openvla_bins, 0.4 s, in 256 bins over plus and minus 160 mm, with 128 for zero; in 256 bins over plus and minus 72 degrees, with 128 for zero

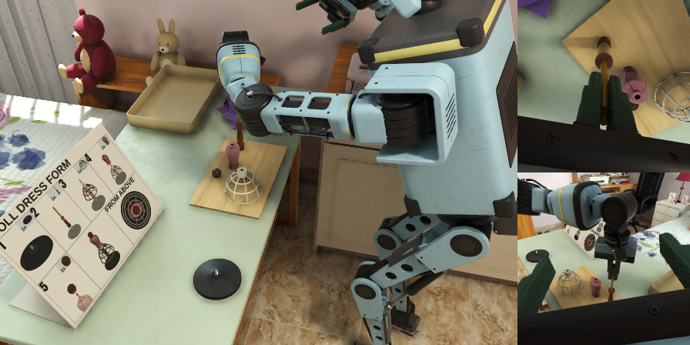R 156 -447 1481, -81 44 -38, -58 -70 41, 110. L -62 -198 1551, 1 75 66, 41 60 -69, 7. Base. Camera 1040, -2 -75 -66

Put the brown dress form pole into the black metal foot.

128 128 128 128 128 128 255 128 116 117 128 128 128 0 128 128 128
